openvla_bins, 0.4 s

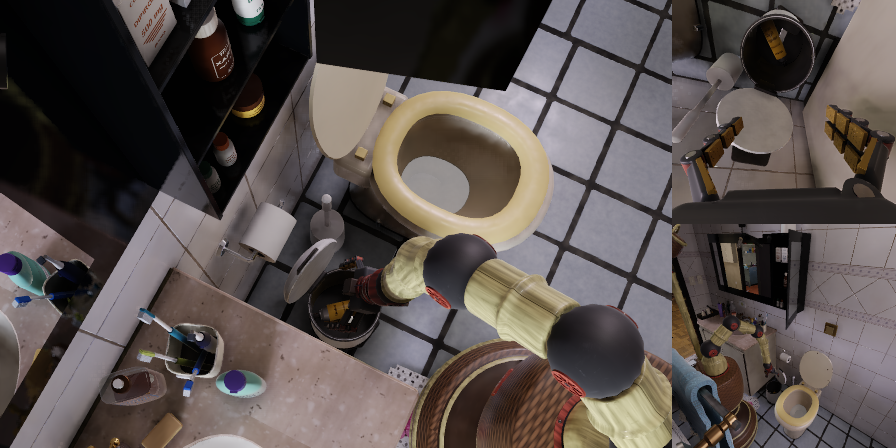R 5 165 1754, -41 16 90, -17 95 -25, 125. Camera 2135, 0 -26 -97

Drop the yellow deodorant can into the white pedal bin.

129 127 123 128 128 128 254
